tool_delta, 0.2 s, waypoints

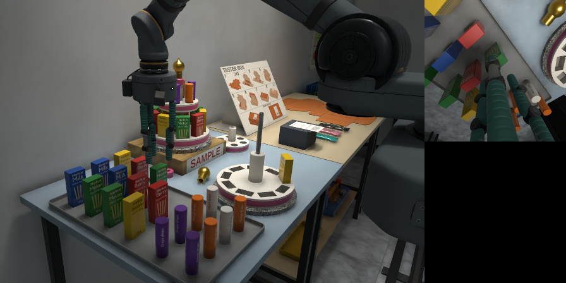R -123 315 757, 2 100 0, 53 -1 85, 42. Base. Camera 447, 1 34 94, 100 -4 0

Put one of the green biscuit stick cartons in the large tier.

R504501505500502500500 B500500500
